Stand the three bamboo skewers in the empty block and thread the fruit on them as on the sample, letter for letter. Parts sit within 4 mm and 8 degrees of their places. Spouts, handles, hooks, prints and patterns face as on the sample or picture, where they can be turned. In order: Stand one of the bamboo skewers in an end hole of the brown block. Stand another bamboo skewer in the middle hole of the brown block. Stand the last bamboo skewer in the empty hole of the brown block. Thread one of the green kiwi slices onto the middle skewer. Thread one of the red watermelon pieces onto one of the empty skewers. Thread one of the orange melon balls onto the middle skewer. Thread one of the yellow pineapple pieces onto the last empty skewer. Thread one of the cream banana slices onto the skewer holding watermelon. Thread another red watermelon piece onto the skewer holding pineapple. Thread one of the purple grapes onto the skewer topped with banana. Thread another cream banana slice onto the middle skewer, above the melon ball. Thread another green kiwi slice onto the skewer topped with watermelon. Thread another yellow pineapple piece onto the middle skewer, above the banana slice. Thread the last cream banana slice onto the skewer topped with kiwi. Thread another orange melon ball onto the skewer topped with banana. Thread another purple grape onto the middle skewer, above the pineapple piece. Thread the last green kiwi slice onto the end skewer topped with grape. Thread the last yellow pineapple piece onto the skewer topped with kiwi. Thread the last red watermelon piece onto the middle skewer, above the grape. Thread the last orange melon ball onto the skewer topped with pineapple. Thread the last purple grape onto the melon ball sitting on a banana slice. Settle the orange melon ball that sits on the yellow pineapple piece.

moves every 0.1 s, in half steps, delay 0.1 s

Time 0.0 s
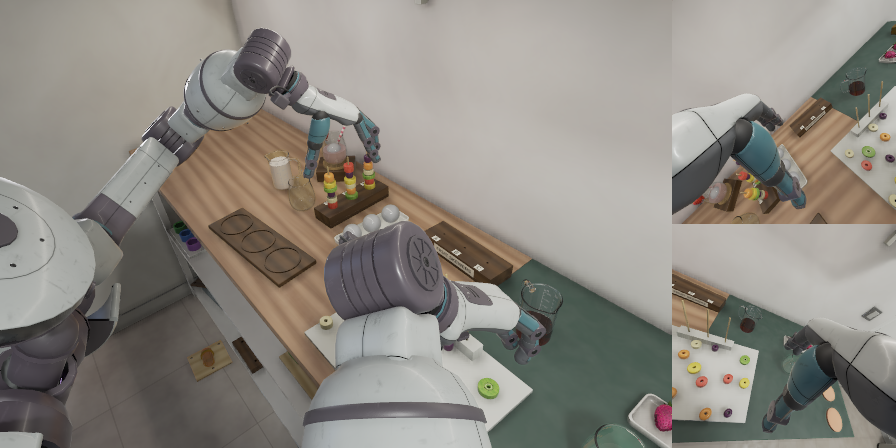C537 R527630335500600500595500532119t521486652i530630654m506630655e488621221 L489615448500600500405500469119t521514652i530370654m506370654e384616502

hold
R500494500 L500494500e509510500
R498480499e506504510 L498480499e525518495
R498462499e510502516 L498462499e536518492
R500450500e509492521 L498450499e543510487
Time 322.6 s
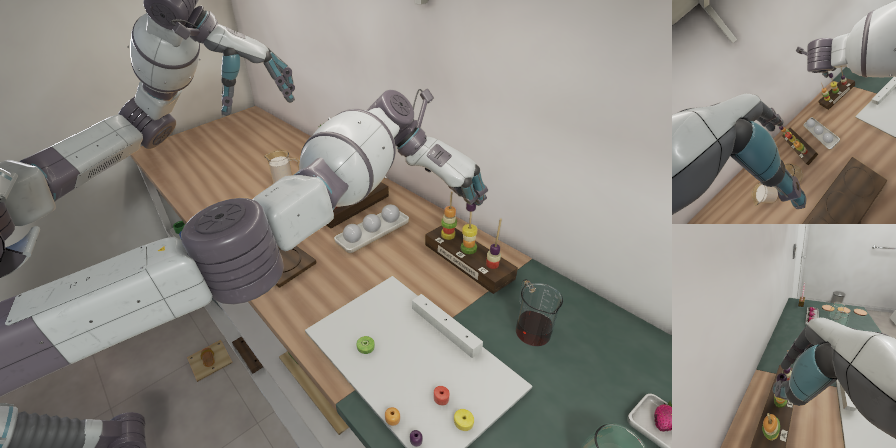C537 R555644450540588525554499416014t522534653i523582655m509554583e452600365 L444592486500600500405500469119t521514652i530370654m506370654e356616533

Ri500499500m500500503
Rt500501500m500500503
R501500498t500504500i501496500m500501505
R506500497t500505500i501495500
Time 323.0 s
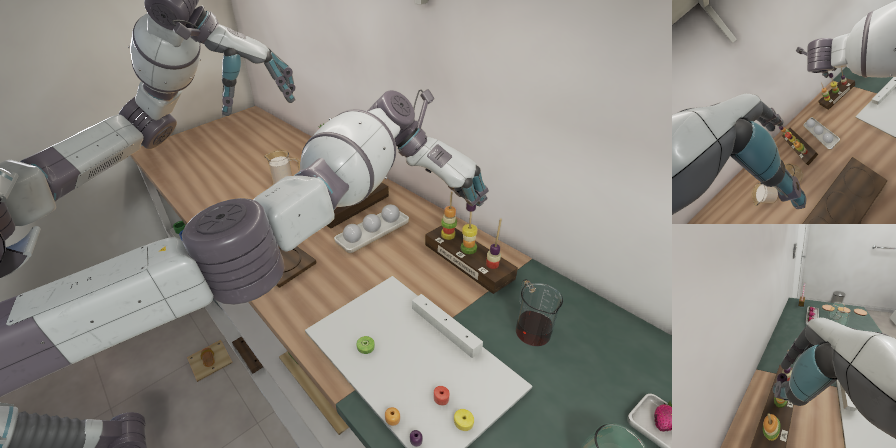C537 R556645450540588525554499416013t522534653i523582655m509554589e452600365 L445593486500600500405500469119t522514652i530370654m506370654e356616533

R507500495t500505500i501495500m500501502
Rt499504500i500495500
Rt499504500i500495500
Rt499504500i500495500
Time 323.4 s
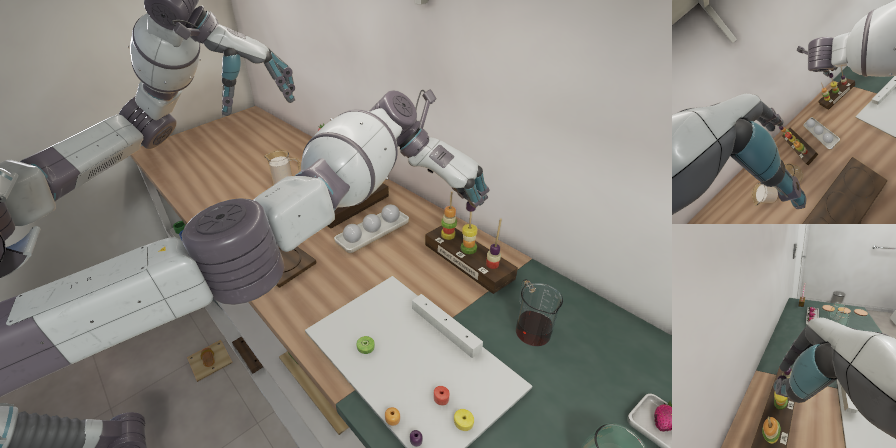C537 R556645449540588525554499416006t522539653i524576655m509555593e452600365 L445593486500600500405500469119t521514652i530370654m506370654e356616533

R500502500t500505500i500496500
R500506500t501502499i501497499
R500512500t501510497i502489497m500500498
R500518500t501500500i500499500m500499500
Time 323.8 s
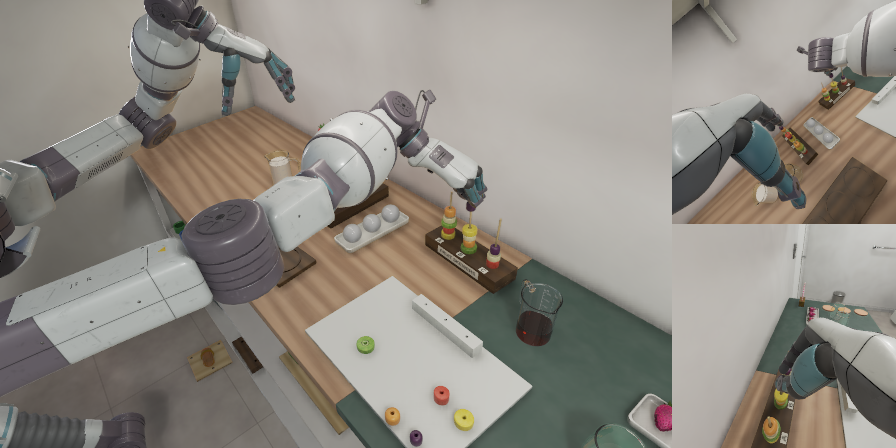C537 R556645449540588525554499416000t521544653i524571655m509555593e452600365 L445593486500600500405500469119t521514652i530370654m506370654e356616533

R500522500t501507498i501494498m500500499
R500522500t501512496i502488495m500500496
R502524501t500514496i502487495m500499496
Rt500513496m500500496
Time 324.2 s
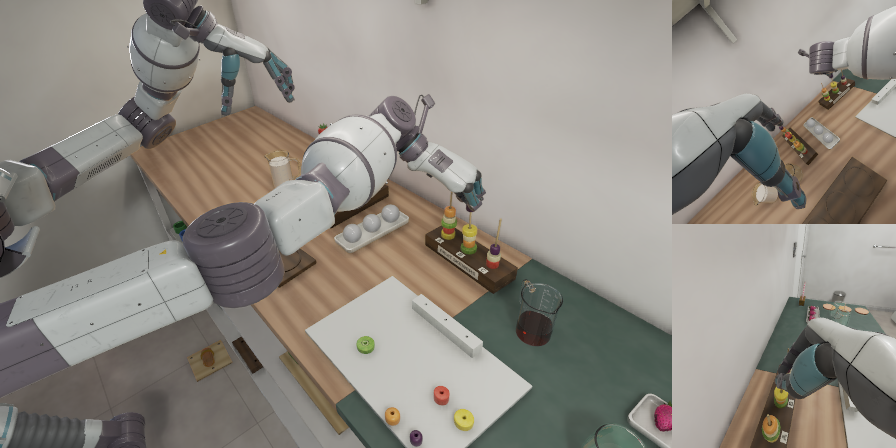C537 R556647449540588525554499416000t524548652i525567654m509555591e452601365 L444592485500600500405500469119t521514652i530370654m506370654e356616533

R504520500m500500496
Rt499510497i502489496m500500496
Rt499507498i502491497m500500496
R504524500t499504498i501494498m500500496
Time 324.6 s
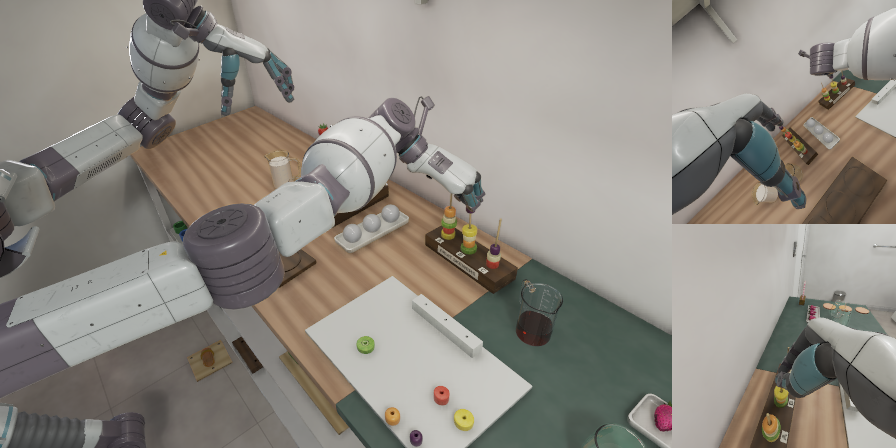C537 R556648449540588525554499416000t524549652i525567654m509554585e452602365 L444592486500600500405500469119t522514652i530370654m506370654e356616533

R505542498t498503499i500496498m500500496
R506560497t498501499i500497499m500500496
R507572495t497503499i500496498m500501498
R506574497t498509497i501491497
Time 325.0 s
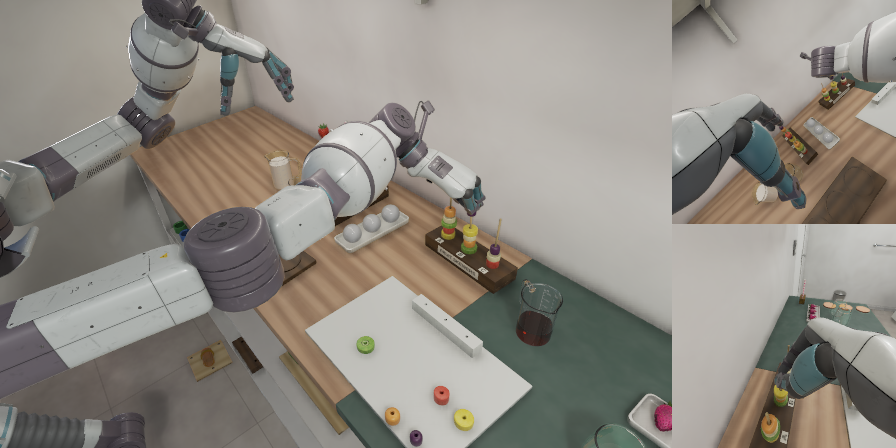C537 R556651449541588525554499416000t524548652i525567654m509554581e453604365 L444592485500600500405500469119t521514652i530370654m506370654e356616533

R505562498t499513496i502488496
R504544502t499515495i502486495m500501499
Rt499515495
Rt499514495
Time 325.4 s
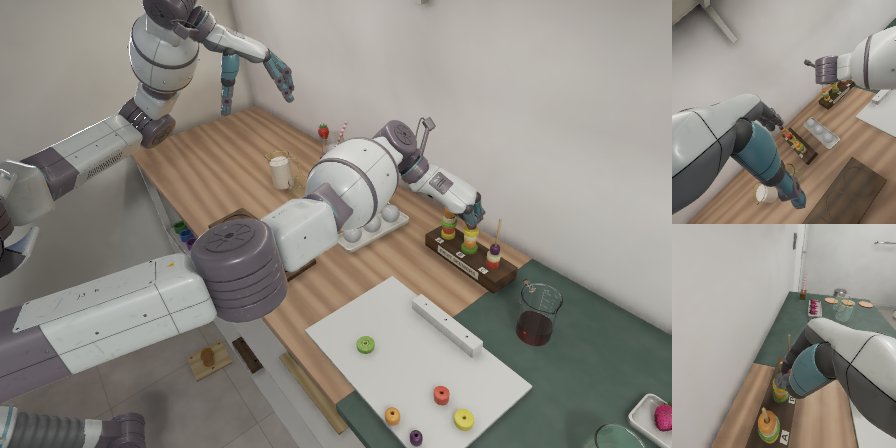C537 R557659448541588525554499416000t524548652i525567654m509555580e453607364 L444592485500600500405500469119t521514652i530370654m506370654e356616533

Rt499512496i502488496
Rt499511496i502489496
R504522502t499506498i501494498
R502512501t500501500i500499500
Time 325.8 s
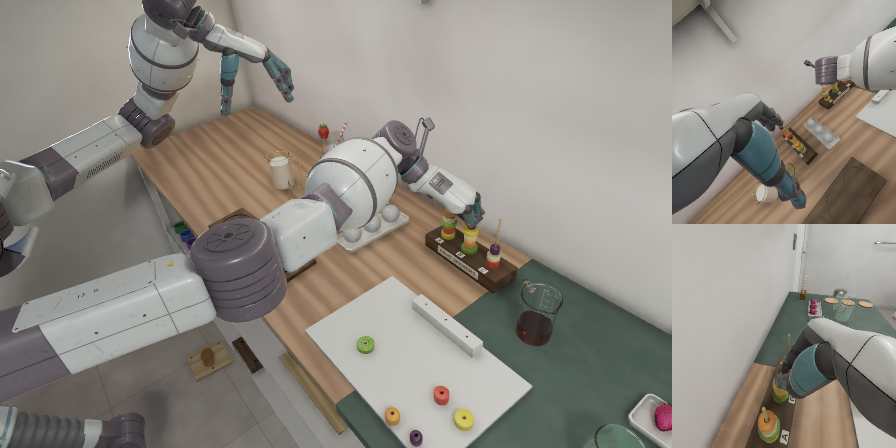C537 R557659448541588525554499416000t524548652i525567654m509556579e453608364 L444592485500600500405500469119t522514652i530370654m506370654e356616533

R502504501t500499500i500501500
R502498501
R502488501t500499500i500501500
R502474501i500502500
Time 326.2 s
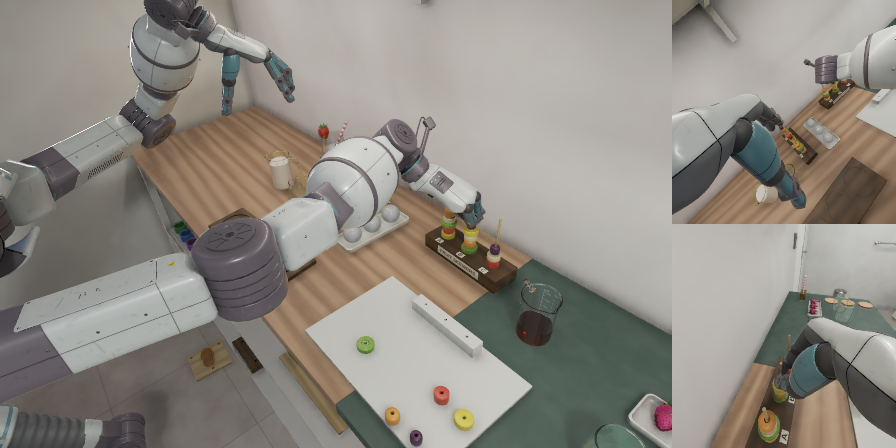C537 R557659448540588525554499416000t524546652i525568654m509556579e453607364 L445593486500600500405500469119t521514652i530370654m506370654e356616533

R500456500t500498500i499503500
R498436499
R501430498t499498500i499503500m500500502
R501444498t498498500i499503500m500498505
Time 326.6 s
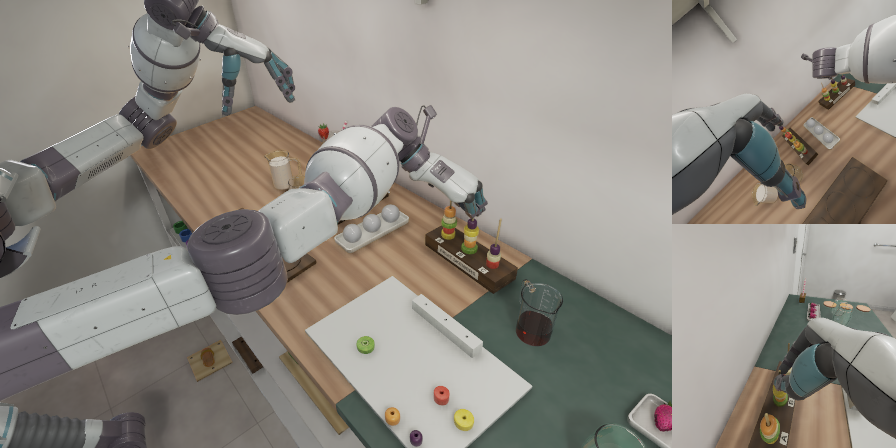C537 R557651448540588525554499416000t524544652i524571654m509556579e453603364 L445593486500600500405500469119t521514652i530370654m506370654e356616533

R500468500t498497501i500504501m500499509
R500488500m500499505
R502498501t499498501i500502501m500500503
Rt499499500m500500503
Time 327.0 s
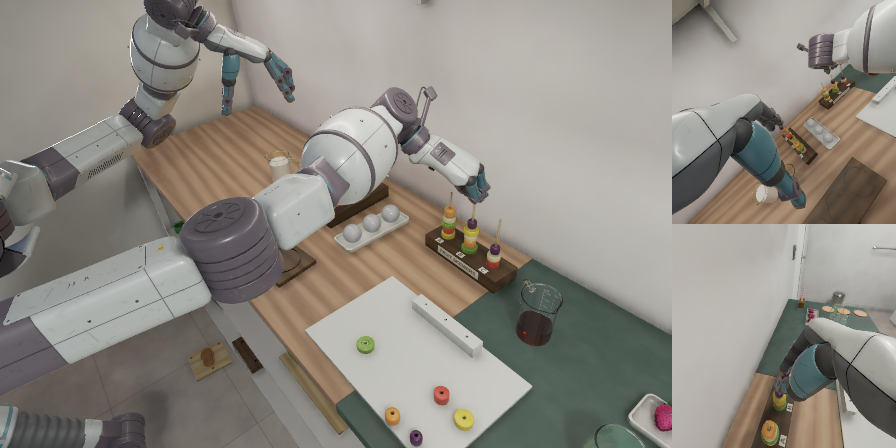C537 R557643448540588525554499416003t522541653i524575655m509555586e452598365 L445593486500600500405500469119t521514652i530370654m506370654e356616533

hold
Rt499499500i499502500
Rt499489502i498514502m500500503
Rt499470503i497532502
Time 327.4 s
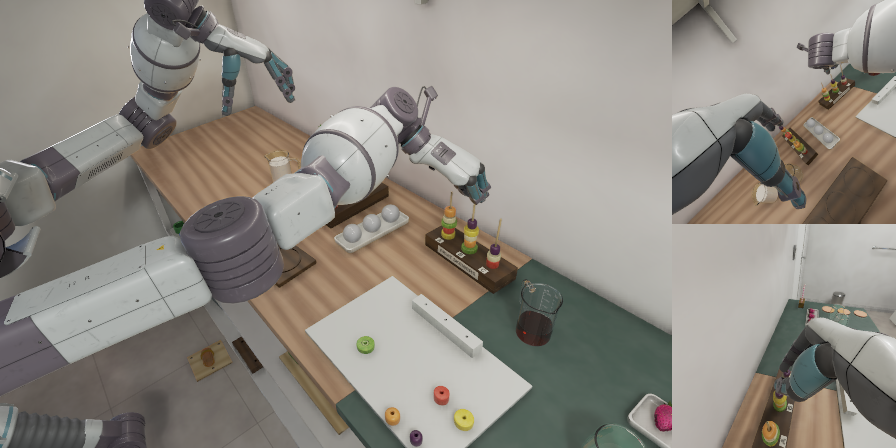C537 R557643448540588525554499416004t522540653i524576655m509554589e452598365 L445593486500600500405500469119t521514652i530370654m506370654e356616533

Rt500459501i498542500m500500503
Rt501458497i500539496
Rt501471495i501524495
hold
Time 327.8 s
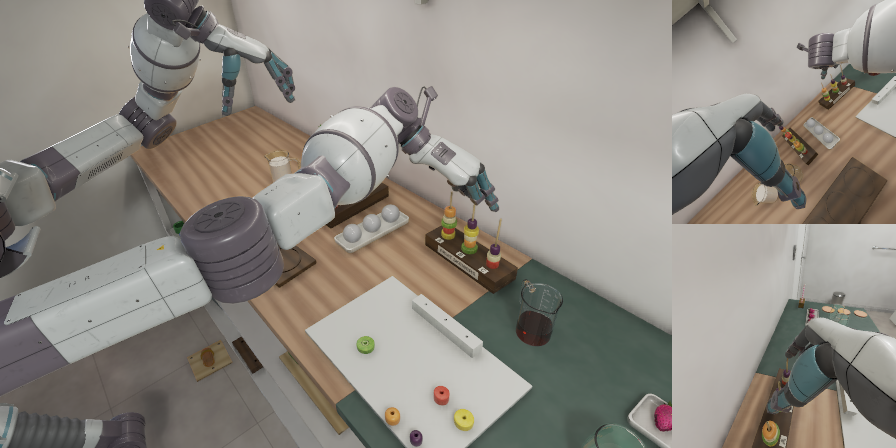C537 R557643448540588525554499416064t521502655i521618656m509554592e452598365 L445593486500600500405500469119t522514652i530370654m506370654e356616533

hold
hold
R488502489499496502500t499507501i499498500
R473504474497494501500t499511502i499495501
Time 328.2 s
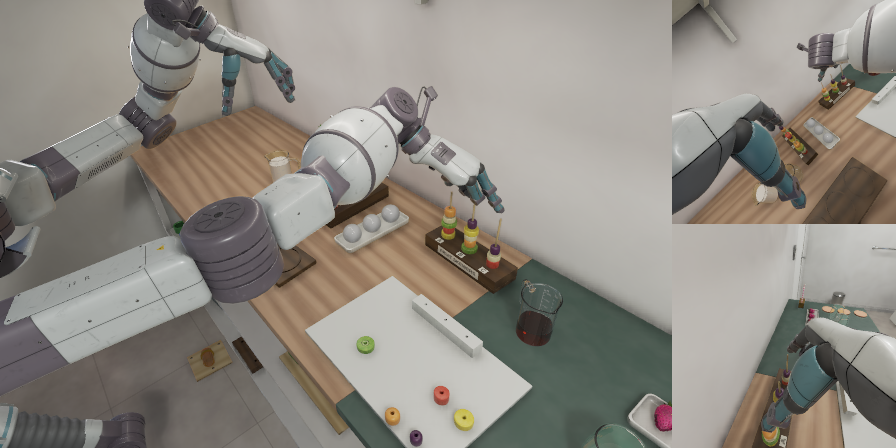C537 R557643448540588525554499416083t522486652i522626654m509554592e452598365 L445593486500600500405500469119t521514652i530370654m506370654e356616533

R459508458496490503500t500513501i500493500
R447514450497488505500t500512500i500494499
R441520444497488505500t500511500i500494499
R438526442497488505500t500511500i500493499
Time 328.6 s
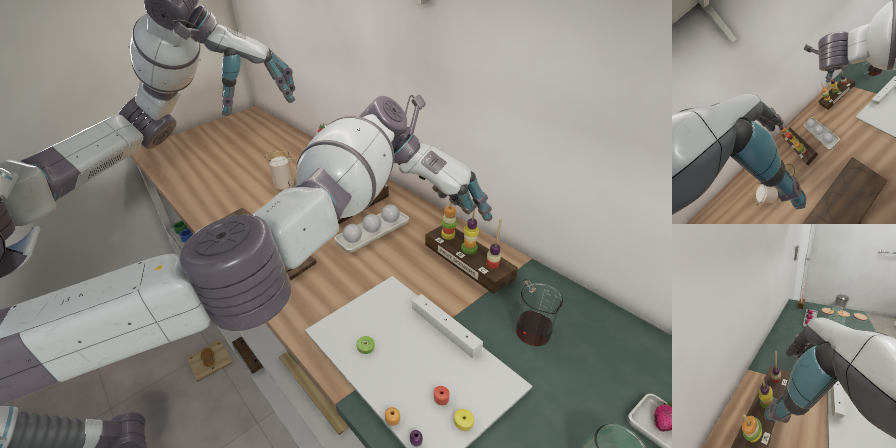C537 R549645441537589525559498420065t521500653i522616655m509554592e457597349 L445593486500600500405500469119t521514652i530370654m506370654e356616533

R436530441497490505500t500510499i499491500
R436532441496490507500t501511492i500490496
R436536441495488506500t502511485i501489491
R438538442495488506500t502510482i502490486
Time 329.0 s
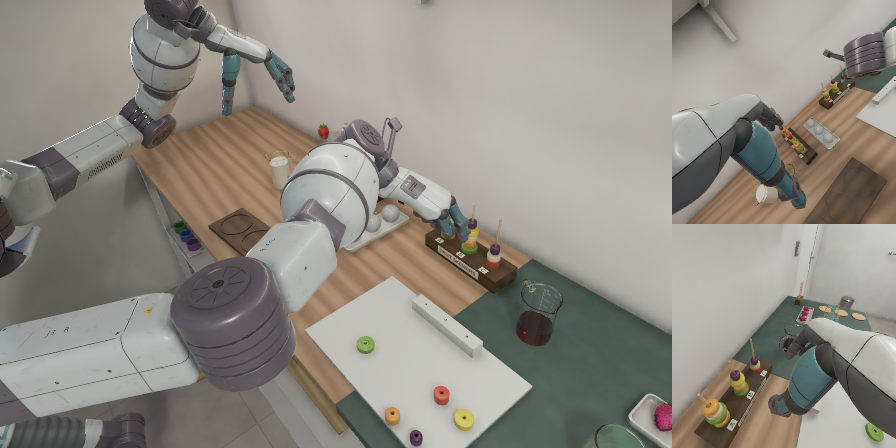C537 R536650429534590526565498424046t522514651i521605654m509554592e459598329 L445593486500600500405500469119t522514652i530370654m506370654e356616533

R438538442496488507500t502504489i503491484
R437538444496488507500t501504494i501497492
R438538442495488506500t500504498i501497495
R438538442495488504500t500503498i500500501
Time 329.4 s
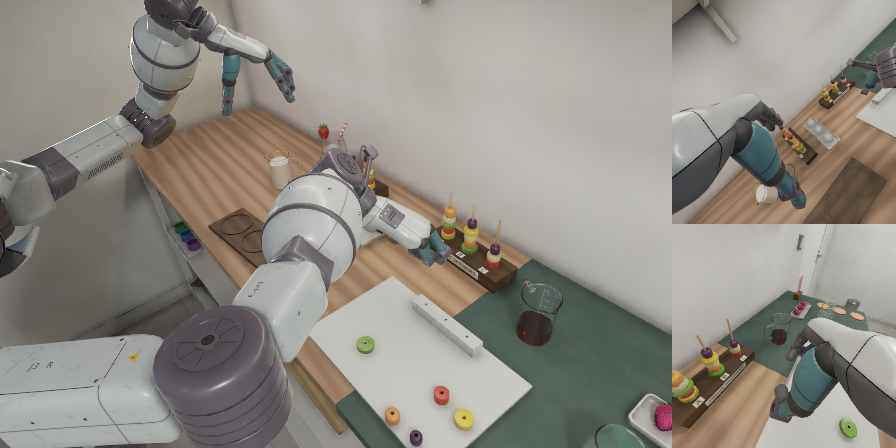C537 R523658418529592526571498430030t524523635i524593637m509554592e459600312 L445593486500600500405500469119t521514652i530370654m506370654e356616533

R438538442497488505500t500506498i500494500m500500498
R437540444496488507500t500499500i500498499m500500501
R437540444495488506500t500501500i501497497m499500500
R438538442495488506500t500505499i501494496m500500498
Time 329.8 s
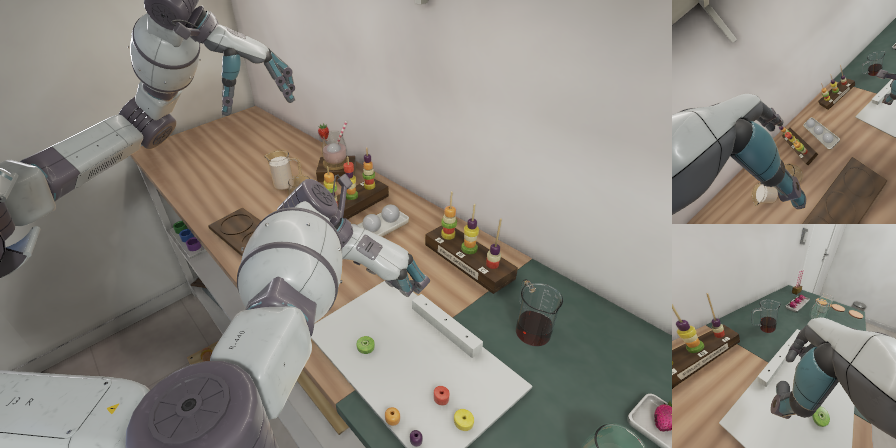C537 R510665406524593526577498436023t524528633i525589637m509554592e457603297 L445593486500600500405500469119t521514652i530370654m506370654e356616533

R438538442495488504500t500499500i500500499m500500501
R440536446497488505500t500499500m500500501
R443534450497490505500e480506440
R448532452497490505500
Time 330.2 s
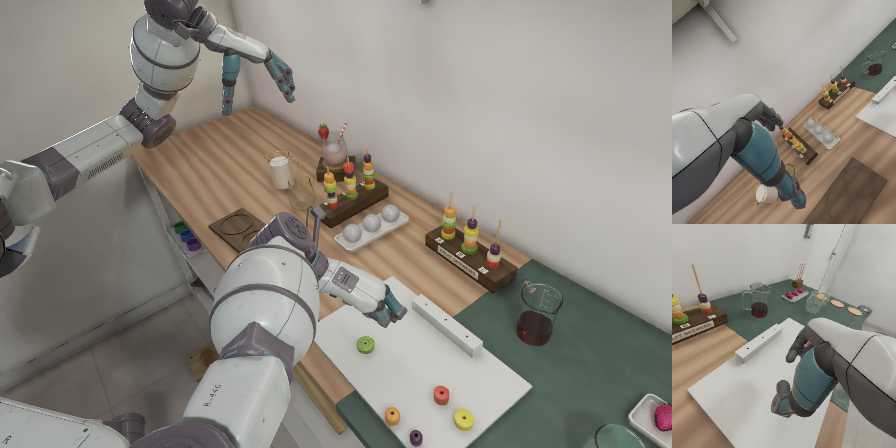C537 R497673395519595525582498443023t524528633i525588634m509554593e453606283 L445593486500600500405500469119t521514652i530370654m506370654e356616533

R459526463495492504500t500499500
R473518474
R487510486498498504500
R496504495499498502500
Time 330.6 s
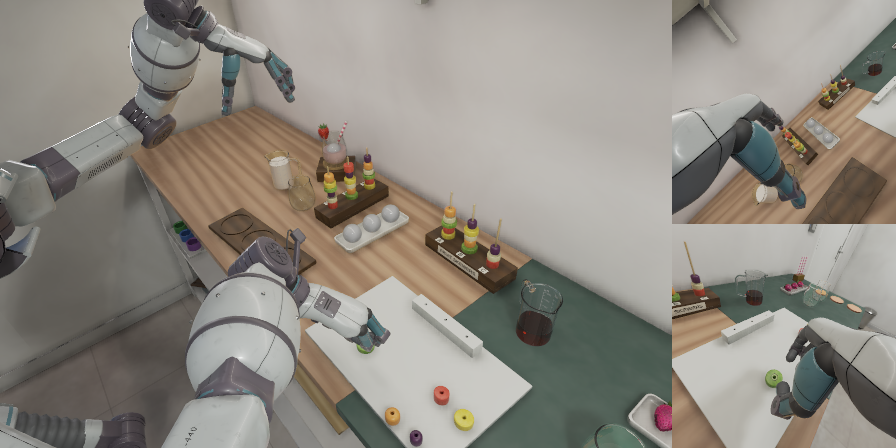C537 R488678387516596525585499448024t524527633i525589635m508554593e450607275 L445592486500600500405500469119t522514652i530370654m506370654e356616533

R500500500
hold
R502502501
R508510506
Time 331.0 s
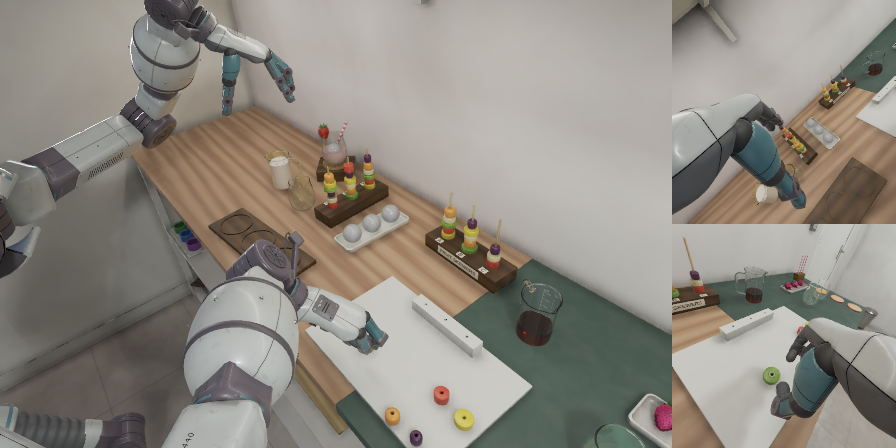C537 R488679386515596524586500448025t524527633i525589635m508554593e450607274 L445593486500600500405500469119t522514652i530370654m506370654e356616533

R516522513
R520534517500502500500
R523538517
R517538511
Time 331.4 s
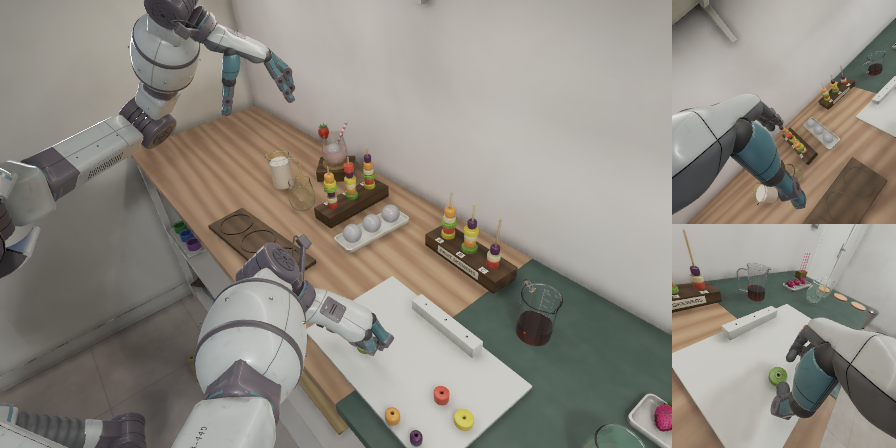C537 R491684389515596524585500448025t524527633i525589635m508554593e451609277 L445593486500600500405500469119t522514652i530370654m506370654e356616533

R508534506
R502530501
R500524500
R498516499
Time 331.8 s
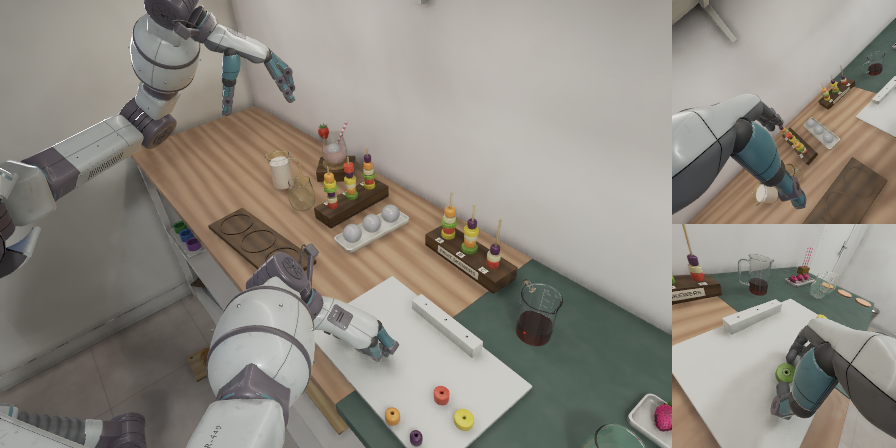C537 R493691390515596524585500448025t524527633i525589635m508554593e452613279 L445593486500600500405500469119t521514652i530370654m506370654e356616532

hold
Ri500501501
Rt500500501
Rt500501501i500499501
Rt500504501i500496501
R502504501t500504501
Rt500504500i500495500e501494503
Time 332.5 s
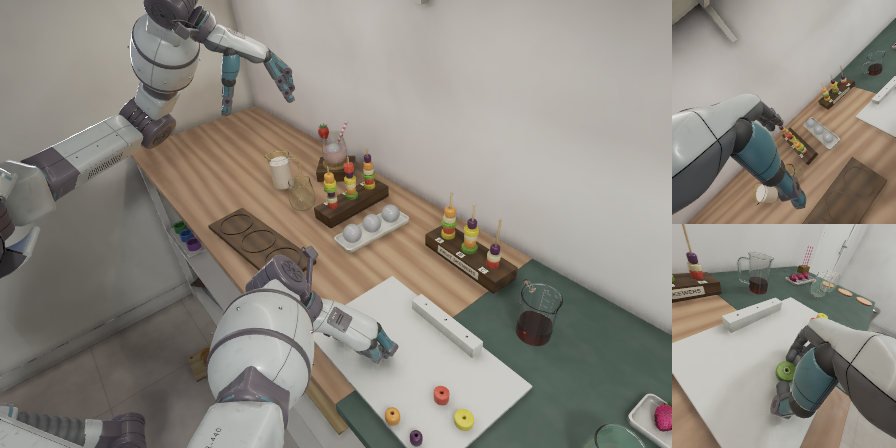C537 R492691390515596524585500448023t524528633i525588635m508554593e452614279 L444593486500600500405500469119t521514652i530370654m506370654e356616533

Rt500503500i501495500
Ri501495500
Rt500499500i500499500
Rt500504499i500495498m500500497
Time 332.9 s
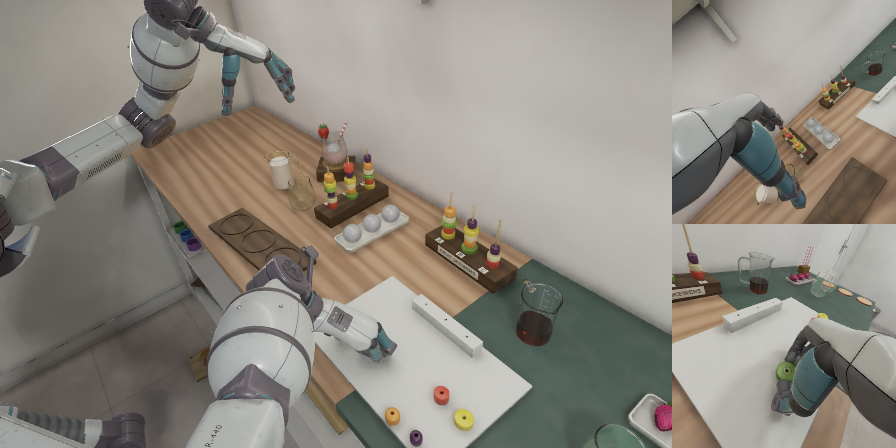C537 R493691390515596524585500448017t524531633i526583635m508554593e452613279 L444593486500600500405500469119t521514652i530370654m506370654e356616533

Rt500509497i501491496m500499496
Rt501511497i502490496
Rt501512497i502488496m500500496
Rm500500496
